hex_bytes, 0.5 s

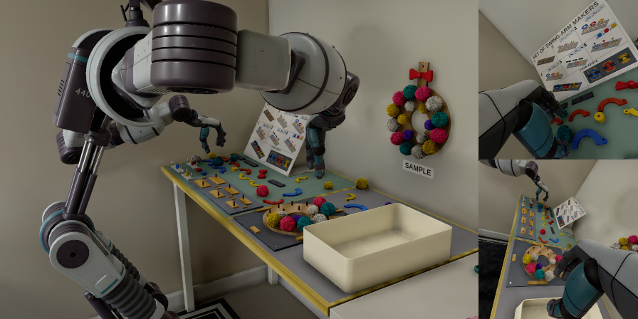R 181 360 1090, -1 100 0, 6 0 100, 49, tips 21 23 153, 33 93 154, 9 93 154. L -136 508 1893, 9 97 22, -68 22 -69, 51, tips 21 -22 153, 34 -94 154, 9 -94 155. Base. Camera 620, -1 29 96, 100 5 0

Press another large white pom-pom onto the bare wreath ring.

80080080080080080096380080080080080080080080080026477A8D37F871C63E919800800800800800800800800800800800800
